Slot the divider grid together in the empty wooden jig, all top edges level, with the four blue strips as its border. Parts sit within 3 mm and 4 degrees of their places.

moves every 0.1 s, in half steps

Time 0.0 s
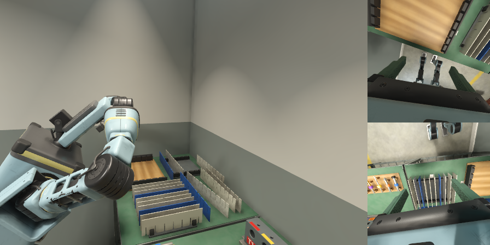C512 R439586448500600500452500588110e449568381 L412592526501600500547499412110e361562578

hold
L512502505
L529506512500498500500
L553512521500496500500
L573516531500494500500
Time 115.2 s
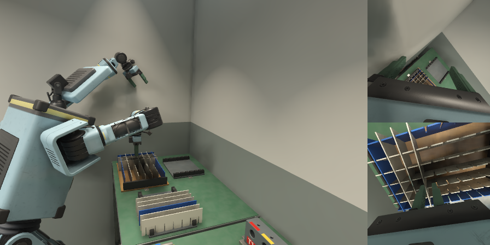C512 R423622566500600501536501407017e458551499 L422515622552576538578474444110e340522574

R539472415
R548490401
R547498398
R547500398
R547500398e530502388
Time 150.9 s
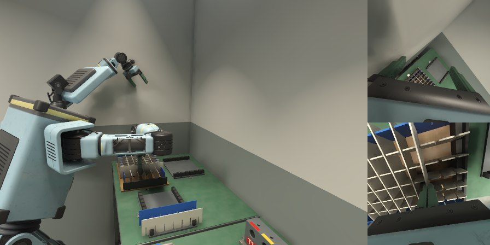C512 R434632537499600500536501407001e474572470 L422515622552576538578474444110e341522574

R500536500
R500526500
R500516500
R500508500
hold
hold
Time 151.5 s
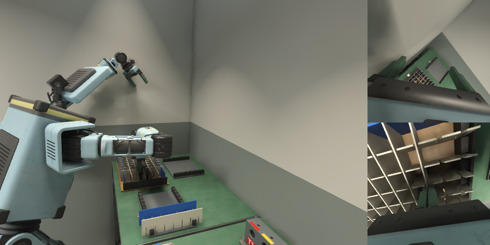C512 R434637537499600500536501407001e474575470 L422515622552576538578474444110e341522574

R500502500500500500516
hold
hold
hold
R500486500
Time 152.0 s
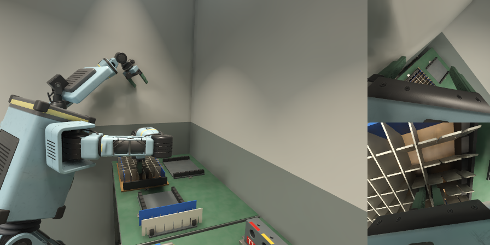C512 R434638537499600500536501407017e474575470 L422515622552576538579474444110e341522574

R500464500
R502442494e502466491
R506428484
R518432463
R529454438
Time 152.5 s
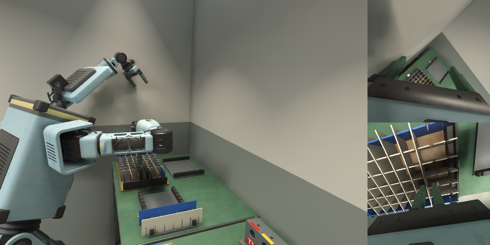C512 R436623533499600501537501407017e475568465 L421515622552576538578474444110e341522574

R539476418
R543490407
R544498406
R545502404
R545502404
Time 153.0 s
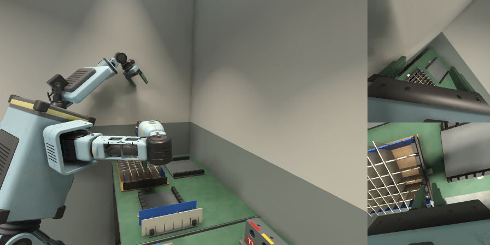C512 R448620509499600501536501407017e475569436 L422515622552576538578474444110e341522574

R544500403
R542500405
R544500406
R544500406
R545500404
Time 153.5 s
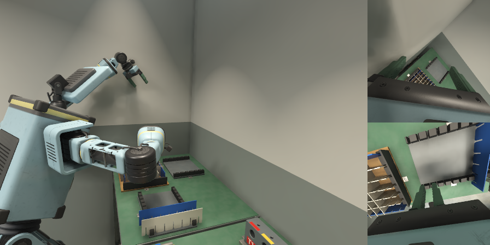C512 R461620484499600501536501407017e462571406 L422515622552576538578474444110e341522574

R545500404e437512417
R545500404e433516427
R544500406
R545500404
R544500406
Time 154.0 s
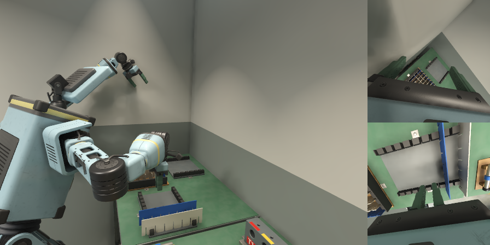C512 R473620458499600501536501407017e444573386 L422515622552576538578474444110e341522574

R544500406e446510464
R544506409e452512470
R542516415e457508474
R530524434e469502484
R516532463 Le501502498
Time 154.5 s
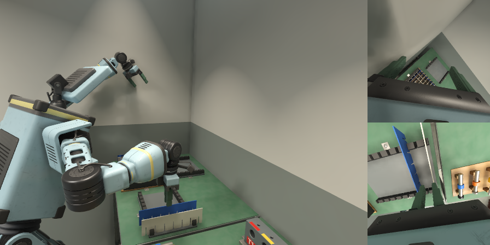C512 R485623435500600501536501407017e432575378 L422515622552576538579474444110e341522573

R507524485
R503512497
R500508500
hold
hold
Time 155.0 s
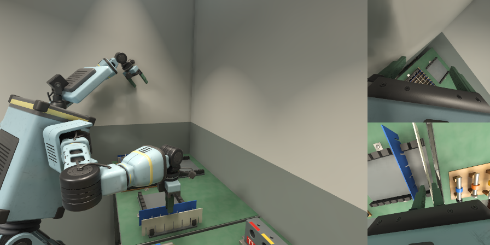C512 R486626434500600501536501407017e431574378 L422515622552576538578474444110e340522574

hold
R500516500e500506500
R502532501e500508500
R502540501e500506500
R500540500
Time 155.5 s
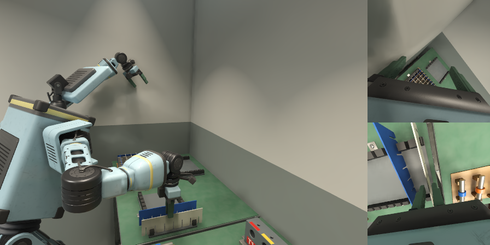C512 R486633434500600501536501407017e432575378 L422515622552577538579474444110e340522574

R500532500
R500522500
R499510502
hold
R500500500
hold
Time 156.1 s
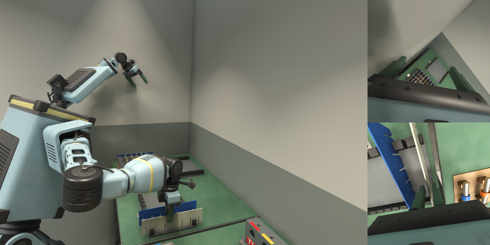C512 R486637434500600501536501407017e432575378 L422515622552576538578474444110e340522574

R500500500500500500482
hold
hold
R500500500
R500498500
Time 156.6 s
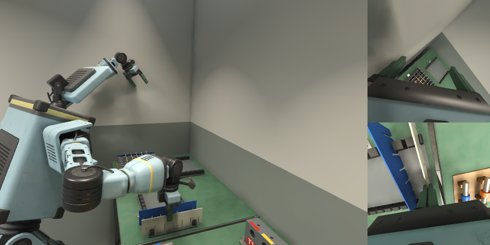C512 R486637434500600501536501407001e432575378 L422515622552576538578474444110e340522574

R500482500
R500464500
R500440500e498500499
R499420502e502504501
R495412512e509498505
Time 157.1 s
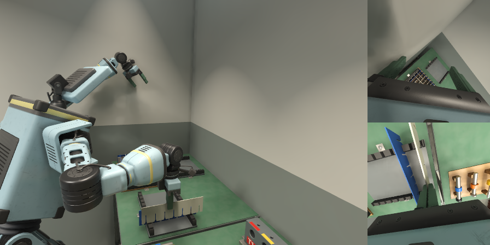C512 R486622434500600501536501407001e432575378 L422515622552577538579474444110e340522574

R488416526e519484508 Le500500500
R476438553500500500500e526476512
R463466577
R456488591
R455496596
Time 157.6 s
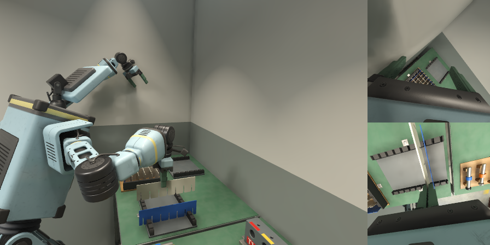C512 R477611452500600501536500407001e440571383 L422515622552577538579475444110e340522574

R455500596
R454502597
R454502597
R454500597
R454500597
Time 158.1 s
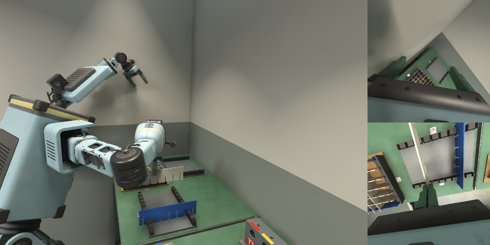C512 R463611478500600501536500407001e457569399 L422515622552576538579475444110e340522574

R454500597
R454500597
R455500596e553494611
R455500596e544488609
R455498596
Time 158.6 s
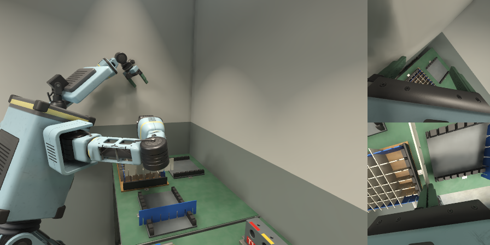C512 R450611504500600500536500407001e472568427 L422515622552577538579474444110e340522574

R454500597
R454502597
R457512590
R463522577
R475530550
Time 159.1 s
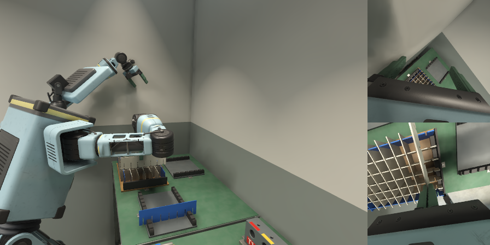C512 R438614527500600500536500407001e476568457 L422515622552577538579474444110e340522574

R490532523
R498522506
R499508502
hold
hold
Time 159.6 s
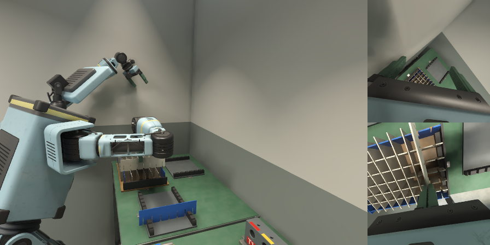C512 R437618529500600501536501407001e476570461 L422515622552576538578474444110e340522574

hold
hold
R500516500
R502534501e499508502
R502544501
R500542500
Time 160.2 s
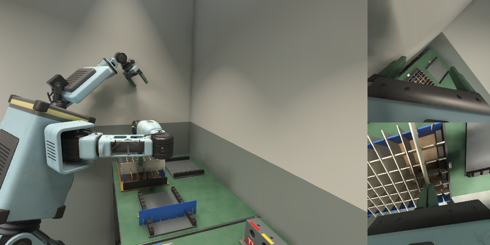C512 R438624529500600501536501407001e476572461 L422515622552576538578475444110e340522574

R500544500
R501544498
R500540500
R500536500
R500526500
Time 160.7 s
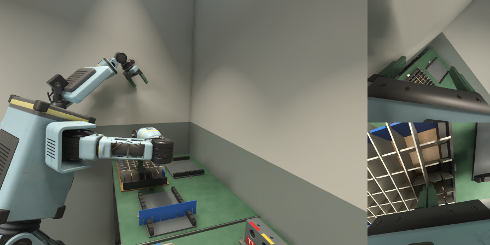C512 R438635529499600501536501407001e475577460 L422515622552576538578474444110e340522574

R500518500
R500508500
hold
hold
hold
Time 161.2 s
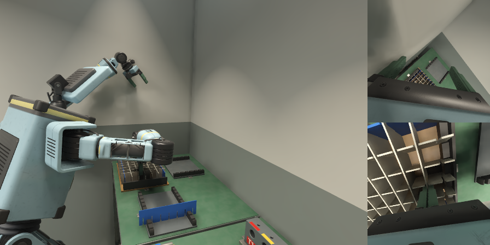C512 R438637529499600501536501407001e475578460 L422515622552576538578474444110e340522574

hold
R500502500499500502516
hold
R500500500500500500500
hold
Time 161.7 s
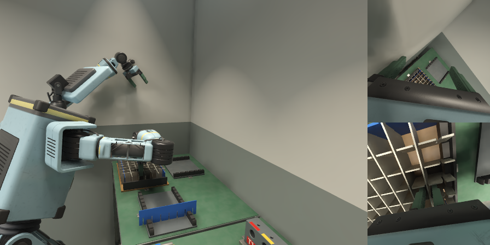C512 R438637529499600500536501407017e475578460 L422515622552576538578474444110e340522574

R500488500
R500466500
R502444494
R507426485e504462480
R517432465
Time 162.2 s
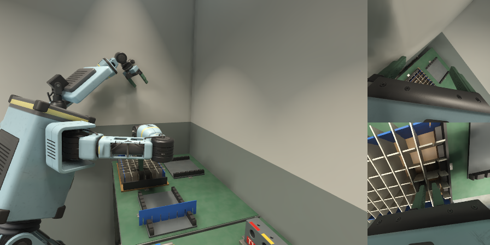C512 R438626527499600501536501407017e476573458 L422515622552576538578474444110e340522574

R531454439
R541478419
R544490409
R547498406
R545500407
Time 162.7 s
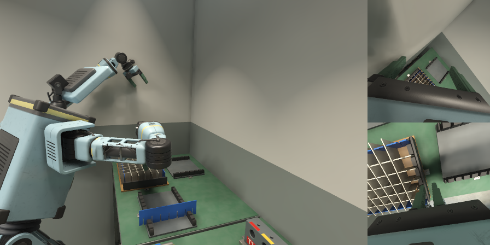C512 R449620507499600501536501407017e474571432 L422515622552576538578474443110e340522574

R545500407
R545500407
R545502407
R545500407
R547500406
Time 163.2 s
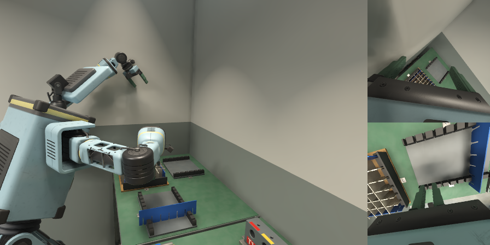C512 R462620482499600501536501407017e461570404 L422515622552576538578474444110e340522574

R547500406e436500424
R545500407e435508431
R547500408
R544506411
R540516416
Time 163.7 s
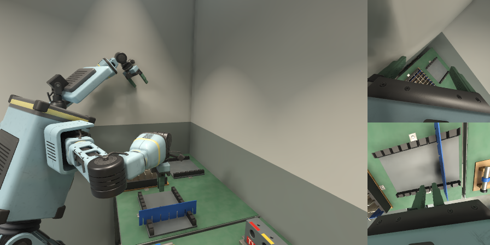C512 R476620457499600501536501407017e444570386 L422515622552576538578474444110e340522574

R532524435498500499500
R518530463
R506526487e491506492
R503514497
hold
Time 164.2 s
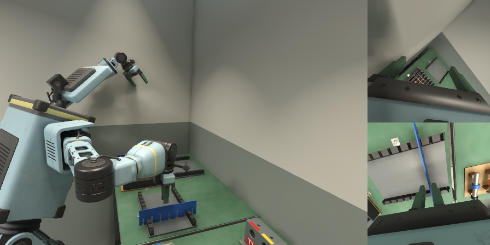C512 R480626448500600501536501407017e438571382 L422514622552576538578474444110e340522574

hold
hold
R499516502
R499534502
R500542500
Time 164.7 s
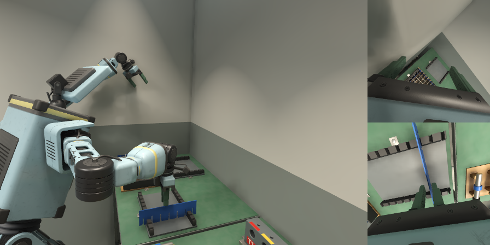C512 R480630448500600500536500407017e439570382 L422515622552576538579474444110e340522574

R500540500
R500532500
R500520500
R501510498
hold
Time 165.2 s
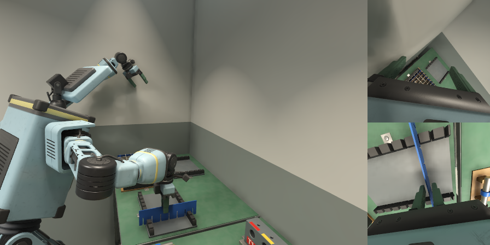C512 R480637448500600501536501407017e439570382 L422515622552576538578474444110e340522574

R500500500
hold
R500500500500500500483
hold
hold
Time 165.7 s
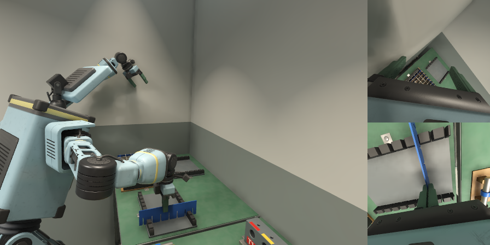C512 R480637448500600501536501407001e439570382 L422515622552576538578474444110e340522574

hold
R500496500
R500482500
R500464500e496506499
R500442500e492508493
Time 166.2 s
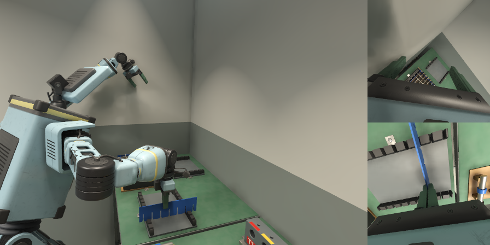C512 R480632448500600500536500407001e439570382 L422515622552577538579474444110e340522574

R499422502e497504497
R494410513e507500504
R485418527
R476440553
R463466577
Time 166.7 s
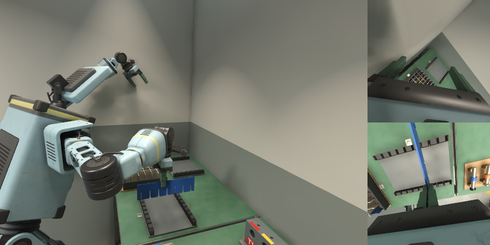C512 R476612456500600501536501407001e443570385 L422515622552576538578475444110e340522574

R454486590
R452498593
R451502595
R452500596
R452500596
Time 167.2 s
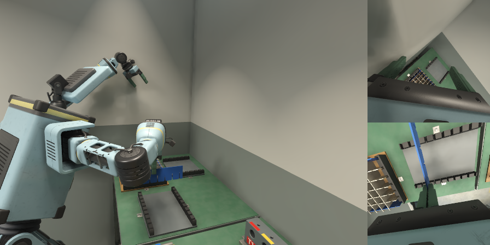C512 R462611481500600500536500407001e460569402 L422515622552576538579475444110e340522574

R452502596
R451500595e556498601
R452500596e548496607
R452500596e540496613
R452502593e530498615
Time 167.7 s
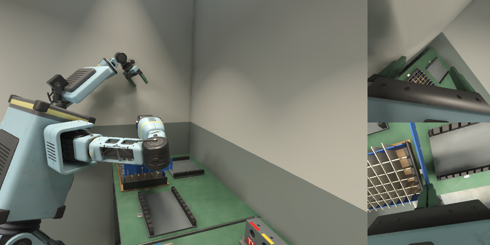C512 R448611506500600500536500407001e473569431 L422515622552577538579475444110e340522574

R456510589e520500609
R461522577e511504591
R474532549
R489532522
R498522506
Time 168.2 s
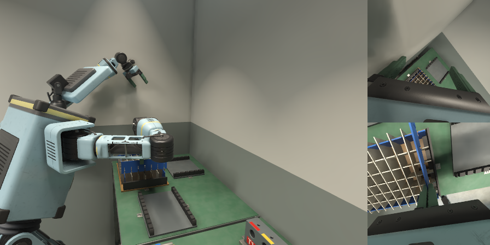C512 R441618520500600500536500407001e476571451 L422515622552577538578475444110e340522574

R499508502
R500502500
hold
hold
hold
R500516500
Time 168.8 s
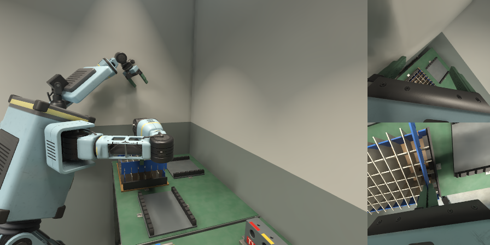C512 R441618520499600500536500407001e476571451 L422515622552576538578474444110e340522574

R500532500
R500542500
R500544500
R500544500
R500542500
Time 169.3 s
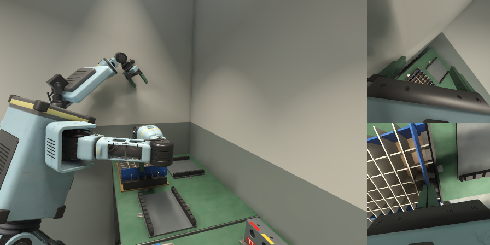C512 R441629520499600500536500407001e476576451 L422515622552576538578474444110e340522574

R500540500
R500536500
R500526500
R500518500
R500508500
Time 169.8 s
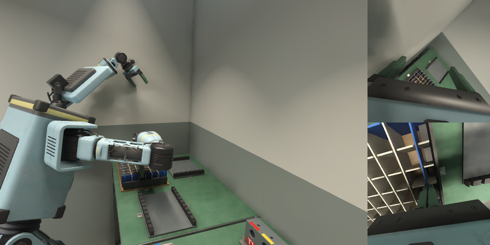C512 R441637520499600500536500407001e476580450 L422515622552576538578474444110e340522574

hold
hold
R500502500500500500529
hold
hold
hold
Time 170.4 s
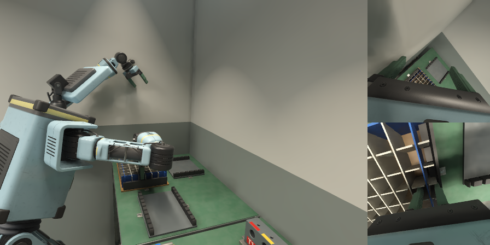C512 R441638520499600500536500407030e476580450 L422515622552576538578475444110e340522574

hold
hold
R500488500
R500466500
R500440500e503470500
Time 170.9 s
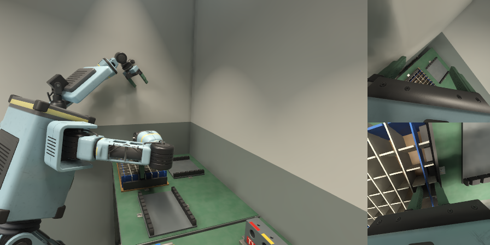C512 R441634520499600500536501407030e476579450 L422515622552576538578474444110e340522574

R503418500e503460500
R511408493e501460493
R526408482e500464476
R545418472e498472459
R562432461e494478445
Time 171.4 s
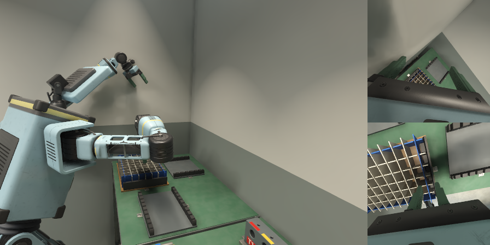C512 R446611517500600501536501407030e476569446 L422515622552576538579474444110e340522574

R567442455
R566446457
R555458463
R541470474
R523482485
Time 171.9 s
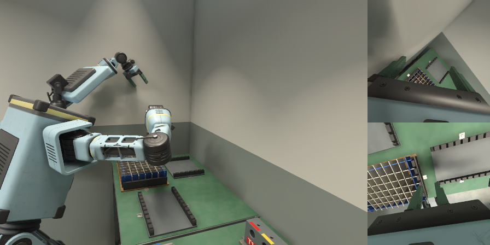C512 R462598507499600501536501407030e474566433 L422515622552576538578474444110e340522574

R510492495
hold
hold
hold
hold
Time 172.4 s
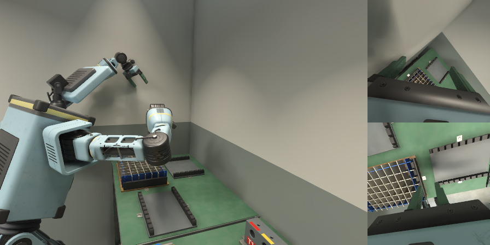C512 R464597506500600500536500407030e474566433 L422515622552576538578474444110e340522574

hold
hold
hold
hold
hold
